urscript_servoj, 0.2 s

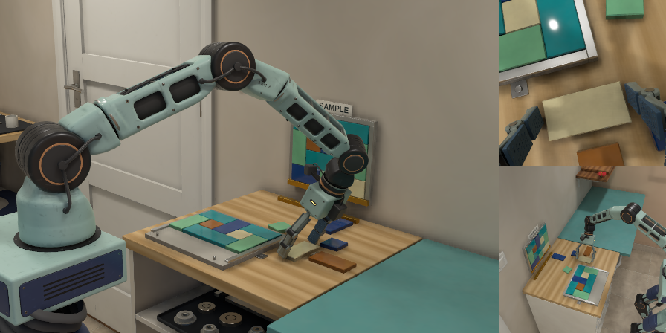R joints 18 63 -7 68 -144 -66 -131, 611 -99 21, 0 47 -89, 100 -1 0, 105. Torso joints 377. Base. Camera -573 -982 640, 72 63 -28, 66 -75 2
servoj([0.3060, 1.0917, -0.1281, 1.1875, -2.5156, -1.1439, -2.2801])
rq_move(61)
set_torso([0.377])
set_base([0.000, 0.000, 0.0000])

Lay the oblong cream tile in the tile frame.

servoj([0.3061, 1.0870, -0.1289, 1.1940, -2.5121, -1.1398, -2.2758])
rq_move(135)
